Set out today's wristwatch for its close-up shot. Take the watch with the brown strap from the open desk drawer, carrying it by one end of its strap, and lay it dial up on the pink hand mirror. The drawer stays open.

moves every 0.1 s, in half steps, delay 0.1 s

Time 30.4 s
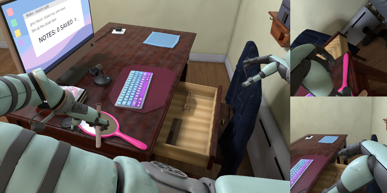C538 R569582382427560533535491593081t513490603i518589604m503590605e650606342 L461620363499599516400501490032t513492592i513430593m505463562e438545291

done
